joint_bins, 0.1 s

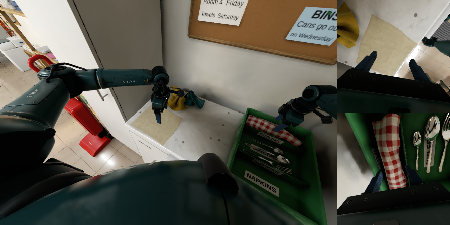R joints 70 43 -76 57 74 -77 -61, 594 -387 106, 11 -3 -99, -96 27 -11, 64. L joints 76 42 -89 100 -101 84 -30, 458 174 133, -1 -1 -100, -100 -2 1, 90. Torso joints 506. Base. Camera 104 24 581, 62 20 -75, 31 -95 0

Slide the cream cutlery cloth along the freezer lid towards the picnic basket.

128 133 129 138 129 124 133 134 128 128 128 128 128 128 128 209 128 128 128 128
